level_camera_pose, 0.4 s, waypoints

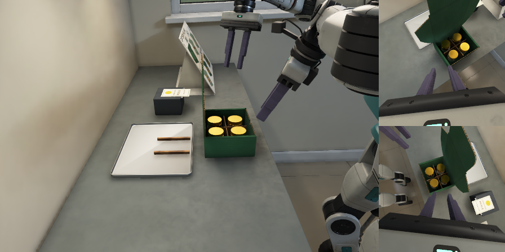R 135 297 899, -20 92 -33, -87 -2 50, 36. L 183 338 632, -37 90 23, 44 -5 89, 40. Base. Camera 523, -2 51 86, 100 5 0
R534574475480592467413498550036 L546584408463590523544495589040 B500500500

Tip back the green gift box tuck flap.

R514573477495598483402498518036 L528574412466579551575490565040
